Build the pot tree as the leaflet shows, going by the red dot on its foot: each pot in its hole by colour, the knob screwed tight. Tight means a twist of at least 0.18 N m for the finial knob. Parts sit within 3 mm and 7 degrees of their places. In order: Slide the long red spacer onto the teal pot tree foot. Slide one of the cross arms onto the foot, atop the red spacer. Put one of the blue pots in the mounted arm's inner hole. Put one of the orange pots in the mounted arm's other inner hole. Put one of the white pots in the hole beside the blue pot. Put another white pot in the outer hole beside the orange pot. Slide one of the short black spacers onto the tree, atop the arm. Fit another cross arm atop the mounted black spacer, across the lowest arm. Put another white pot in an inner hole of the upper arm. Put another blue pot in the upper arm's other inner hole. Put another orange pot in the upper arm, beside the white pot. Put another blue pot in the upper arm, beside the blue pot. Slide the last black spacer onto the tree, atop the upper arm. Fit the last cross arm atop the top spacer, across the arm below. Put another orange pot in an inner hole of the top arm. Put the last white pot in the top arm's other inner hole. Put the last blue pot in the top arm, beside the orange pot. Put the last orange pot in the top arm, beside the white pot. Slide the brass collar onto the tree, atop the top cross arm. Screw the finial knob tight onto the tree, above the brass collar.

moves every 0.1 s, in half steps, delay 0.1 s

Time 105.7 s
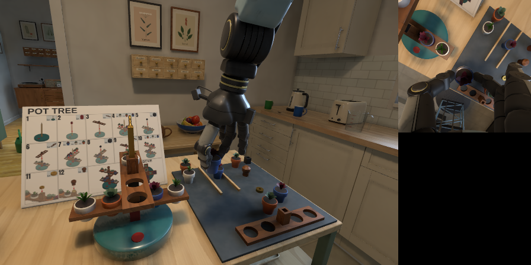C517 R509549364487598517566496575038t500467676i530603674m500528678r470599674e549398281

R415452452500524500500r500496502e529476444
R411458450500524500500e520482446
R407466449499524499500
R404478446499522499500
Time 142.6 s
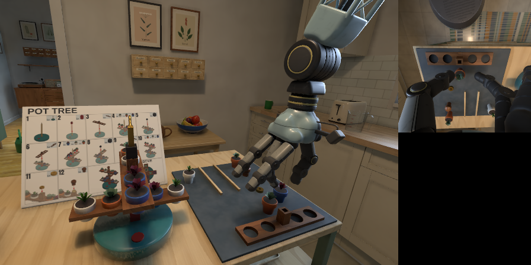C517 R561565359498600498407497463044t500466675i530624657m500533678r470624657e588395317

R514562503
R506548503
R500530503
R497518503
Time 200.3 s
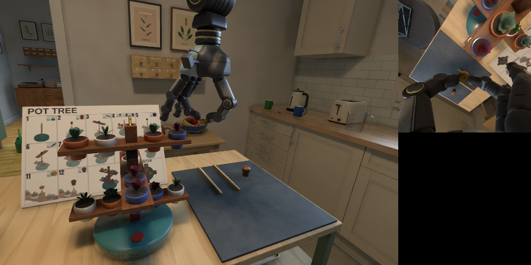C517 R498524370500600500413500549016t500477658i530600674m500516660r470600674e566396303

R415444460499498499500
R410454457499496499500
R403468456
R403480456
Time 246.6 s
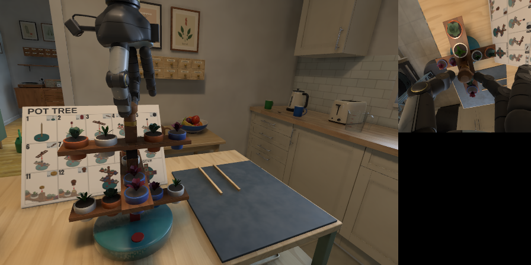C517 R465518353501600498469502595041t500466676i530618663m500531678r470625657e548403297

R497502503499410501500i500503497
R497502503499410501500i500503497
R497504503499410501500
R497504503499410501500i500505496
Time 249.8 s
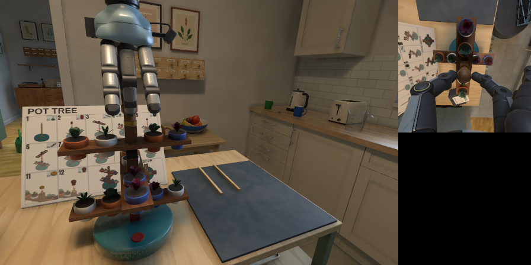C517 R465518352501600498523498403030t500471676i530625657m500525678r470624658e562407320

R497504503501594499500t500528488i500493506m500462481r500492506
R499502501501594499500i500492506m500463482r500492506
R499502501500594500500t500527489i500492506m500462482r500492506
R497502500500592500500i500492506r500492505
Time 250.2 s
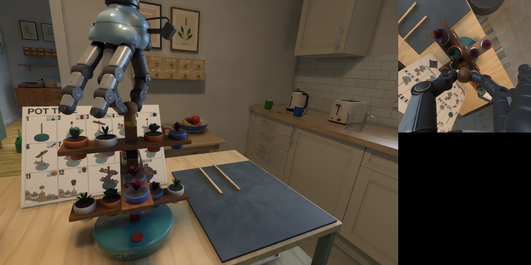C517 R464518352501600498456499410027t500473675i530615664m500523677r470615665e559405314

R497502500501592499500i500492505r500492505
R497502500500592497500i500492505r500492505
R497502500500594497500i500492505r500492505
R497502500501594499500i500492505r500492505
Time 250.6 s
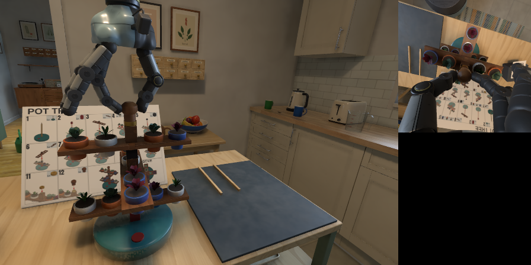C517 R464518353501600498409500459027t500473676i530606671m500523677r470606670e556404309

R497502500501592499500i500492504r500492504
R497500500501592499500r500492504
R497500500500594497500
R497502500500594497500i500496502r500496502
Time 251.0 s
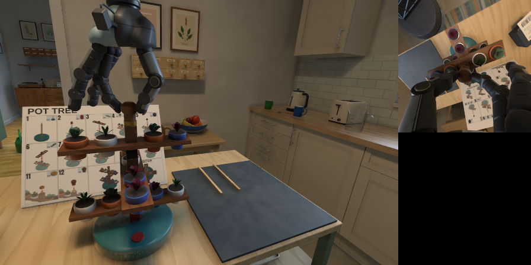C517 R465518353501600498403501526027t500473676i530598675m500523677r470597675e553403304

R497502500501592499500
R497500500501592499500
R497500500500592497500
R496502501500594497500
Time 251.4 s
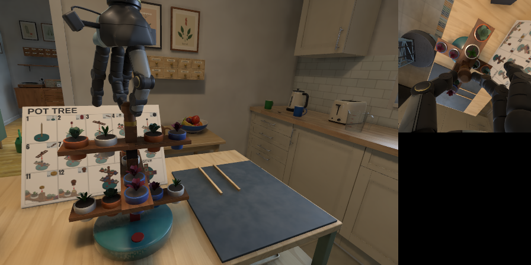C517 R465518353501600498441502581027t500473676i530595676m500523677r470595676e550403299

R497500500500594497500
R497500500500592497500
R496502501500592497500
R496500501500594497500
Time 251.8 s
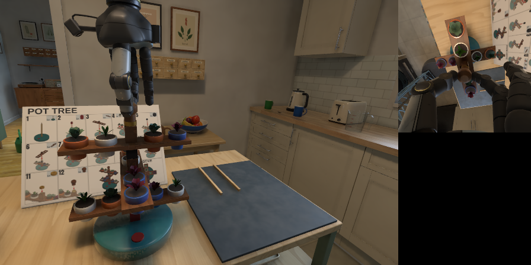C517 R465518353501600498505501600027t500473676i530595677m500523677r470595676e547404294

R497500500500594497500
R497502500500592500500
R497502500500592500500
R499500501499594499500
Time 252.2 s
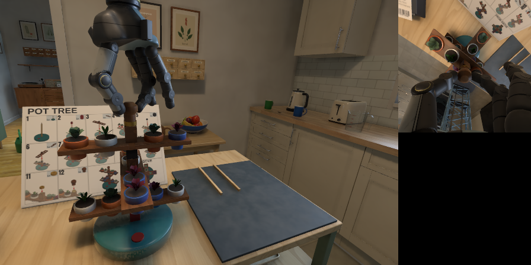C517 R465518352501600499567501574027t500474676i530595677m500524677r470595676e544404289

R496500501500594497500e497490455
R497502500500594497500
R499502501501594499500
R499502501501594499500
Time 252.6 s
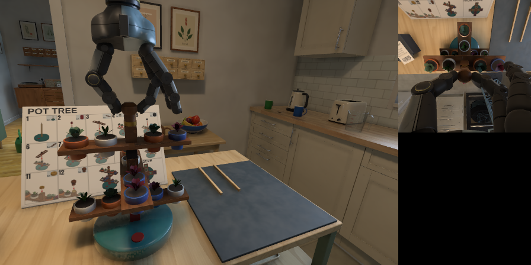C517 R465518352501600498599499514027t500474676i530595677m500524677r470595676e539406284

R499502501501592499500
R499502501499564499500
hold
hold
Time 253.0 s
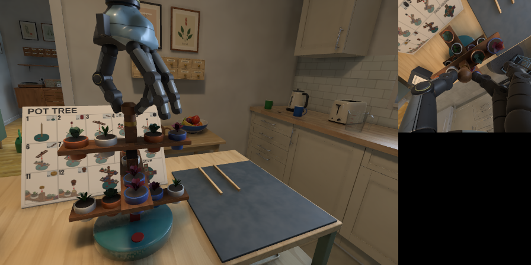C517 R465518352501600498595498470027t500474676i530595677m500524677r470595676e537407280

R500504503
hold
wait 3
R499504501500502500500t500519493m500472489
R499504501500504500500t500506499m500491498
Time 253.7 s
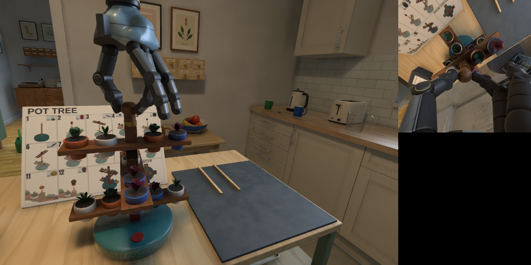C517 R465518352501600498595498470027t500474676i530595677m500524677r470595676e537407280

Rt500499500m500500501
R500504503500498500500m500501500
R499504504500466500500t500500499
R499504504499430501500t500500499m500500499
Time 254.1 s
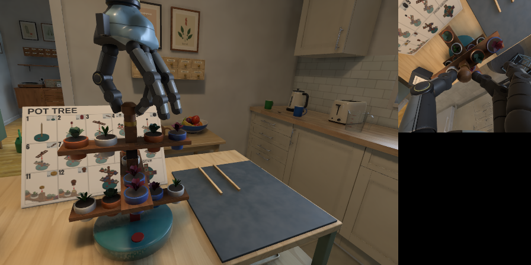C517 R465518352501600498598498478031t500471676i530595677m500526678r470595676e537407281

R499504504499412501500t500498499m500503499
R499502504499408501500t500495500i500511494m500505500r500511494
R497502503499406501500t500495500i500517491r500517491
R497502503499408501500i500517490r500517491
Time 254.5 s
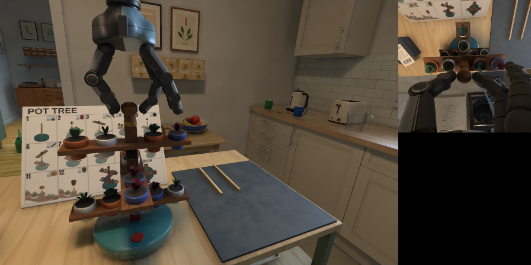C517 R465518352502600498590499543039t500468675i530603672m500530678r470603672e541405286

R499502504499434501500t500499500i500516489r500516490
Ri500514490r500514490
Ri500511491r500510492
R497504500500500500500r500506495
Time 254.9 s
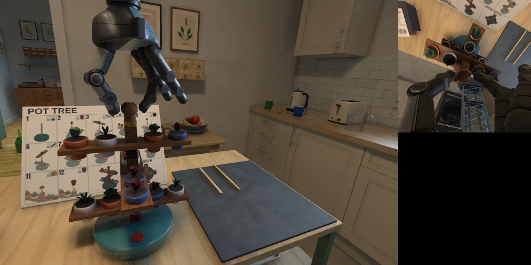C517 R465518353501600498574500568041t500466676i530621660m500531678r470621660e543405289

Ri500503497r500503497
Rr500502498
R499502504500502500500t500503500m500496500
Rt500504500
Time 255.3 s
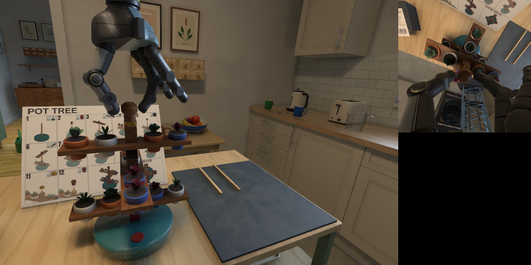C517 R465518353501600498574500568040t500467675i530624657m500530678r470622659e543405289

R497502503500504500500t500504500i500501500m500495500
Rt500504500m500495500
R499504501500504500500t500504500m500496500
R500504503500504500500t500504500m500501500
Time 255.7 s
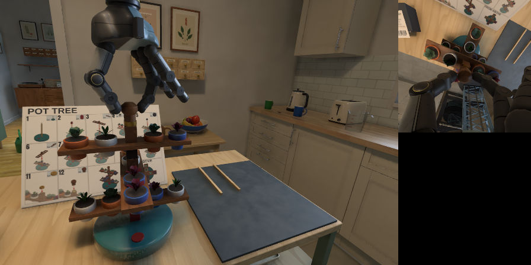C517 R465518353501600498575500566032t500471675i530625657m500526678r470622659e543404288

R500504503500524500500t500501500m500497499
R497504503499550499500t500510497i500496503m500481494r500500499
R497504503499546499500t500520492i500493506m500467486r500497503
R497502503500522500500t500526489i500493506m500462481r500493505
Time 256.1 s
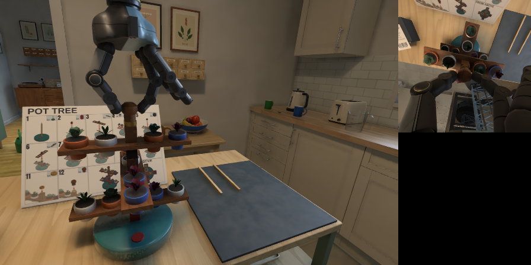C517 R465518353501600498590500544028t500473675i530620661m500524677r470619662e541405287

Rt500525490i500492506m500463482r500493505
Rt500525490i500492506m500462482r500492506
Ri500492506r500492505
Ri500492505r500492505
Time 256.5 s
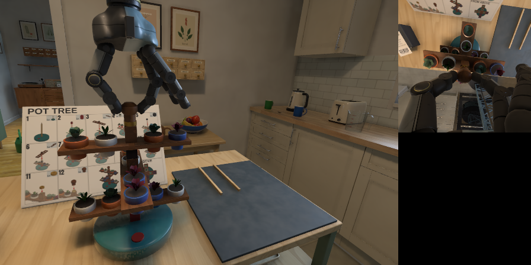C517 R465518352501600498590500544027t500473675i530611668m500524677r470609669e541405287

Ri500492505r500494504
R497498503i500492505r500493504
Ri500492505
Rr500497502
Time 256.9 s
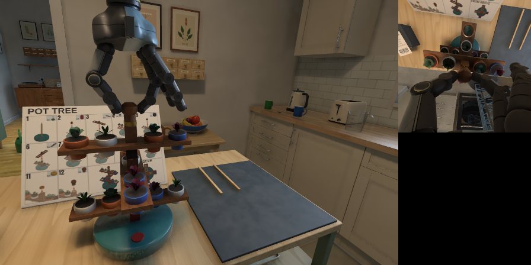C517 R465518352501600498590500544027t500473675i530603673m500524677r470602674e541405287

Rr500497501
hold
Rt500517494m500474490r500499500
R497498503500500500500t500504499i500501500m500493498r500502499
Rt500499500m500500501r500503499
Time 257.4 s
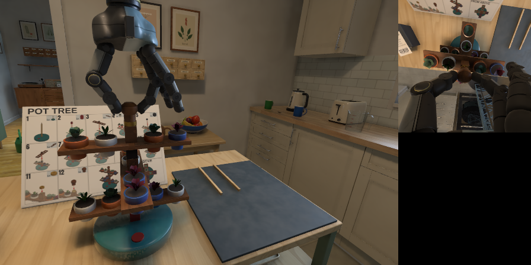C517 R465518352501600498590500544028t500473675i530600675m500524678r470600674e541405287

R497500503500498500500m500501500
R497500503t500499499
R499496504500498500500t500499500m500500499
R500484503500494500500t500496500m500502499
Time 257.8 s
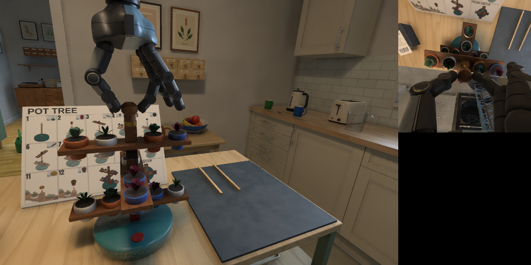C517 R465517353501600498589500545033t500471675i530601675m500527678r470602674e542405287

R501462501500488500500t500491500i500507495m500508499r500509494
R504440499500482500500t500488501i500517488m500511500r500514491
R513424493499476499500t500487500m500513500r500518488
R523414489499470499500t500488500i500513490m500512500r500514490
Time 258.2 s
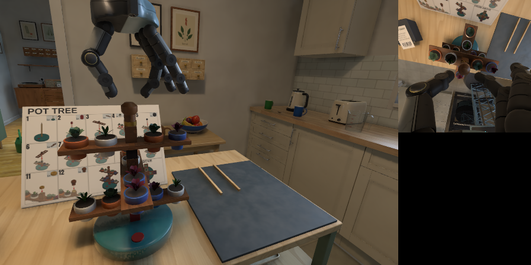C517 R466505352501600498583500556052t500461676i530613666m500537678r470615665e547401285

R535416482500468500500i500510492m500509500r500509493
R543426475500472500500t500495500i500508494r500505495
R540444475499480499500
R530462482499488499500r500503497
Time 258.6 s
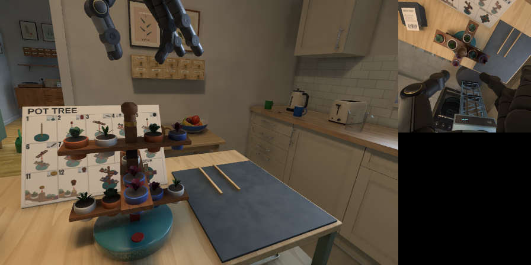C517 R474489347501600499570500571069t500453675i530624658m500545678r470621661e559393281

R518480490499492499500i500501499
R510488496
R504496499
Rr500505496
